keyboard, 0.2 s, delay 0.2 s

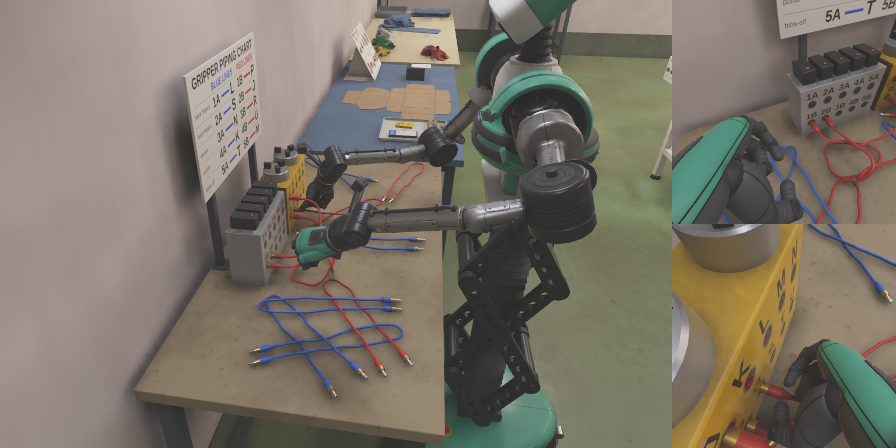R -104 769 1322, -53 81 -25, 16 38 91, 9, tips 17 30 106, 18 64 108, 7 44 74, -10 41 65, -21 39 60. L -38 638 899, 9 87 49, 98 1 -20, 13, tips 18 -27 106, 17 -67 108, 6 -43 74, -10 -40 66, -22 -39 59. Base. Camera 818, 0 53 85, 100 0 0

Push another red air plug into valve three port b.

R> d24 r14 w2 i2 q8 z3
